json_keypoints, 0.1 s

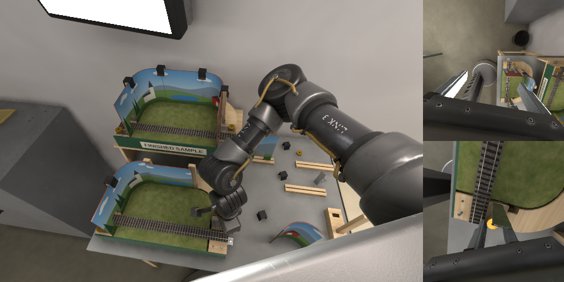R 307 -106 80, 0 0 -100, 99 11 0, 31. L 330 400 498, 0 -1 -100, 82 -57 0, 110. Base. Head -14 52. Camera 123 -18 769, 60 -15 -79, -24 -97 0
{"right": {"points": [306.8, -105.7, 200.1, 281.3, -108.6, 80.1, 332.4, -102.9, 80.2]}, "left": {"points": [330.4, 400.9, 617.9, 383.8, 363.0, 498.1, 277.2, 437.4, 497.6]}, "base": [0.0, 0.0, 0.000], "head": [-0.245, 0.907]}

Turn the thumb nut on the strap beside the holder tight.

{"right": {"points": [307.0, -105.2, 200.3, 298.2, -110.5, 80.3, 315.8, -100.1, 80.3]}, "left": {"points": [330.3, 400.7, 617.9, 383.6, 362.8, 498.1, 277.1, 437.3, 497.7]}}
